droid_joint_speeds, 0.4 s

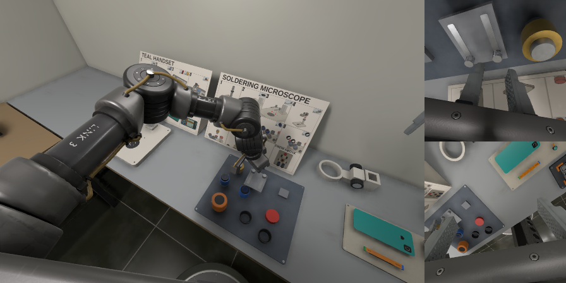R joints 159 51 -138 120 -83 38 -166, 390 -410 1170, 0 0 -100, -77 -64 0, 110. L joints 90 -7 -109 83 -56 -10 126, 520 -111 859, 21 -27 -94, 80 60 0, 30. Torso joints 730. Base. Head 7 48. Camera 128 9 1424, 66 8 -75, 12 -99 0

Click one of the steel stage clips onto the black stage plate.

[0.00, 0.00, 0.00, 0.00, 0.00, 0.00, 0.00, 0.00, -0.10, 0.01, -0.10, -0.02, 0.13, -0.07, -0.07, 0.73, 0.000, 0.000, 0.000, 0.000, 0.00, 0.00]
